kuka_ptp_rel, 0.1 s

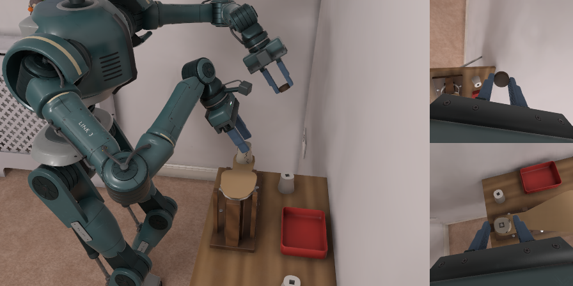R joints 63 31 -62 119 -136 100 65, 481 -89 1002, 54 5 -84, 10 -99 0, 50. L joints 83 38 -72 109 -122 83 165, 546 110 1067, 59 -13 -80, 81 17 56, 31. Torso joints 410. Base. Camera 627 -955 1594, -21 80 -56, 97 25 0

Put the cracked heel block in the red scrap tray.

R: PTP_REL {A1 -0.69, A2 0.17, A3 -0.53, A4 -0.11, A5 -0.81, A6 -0.77, A7 0.07}
R: GRIP(48.4)
L: GRIP(15.0)
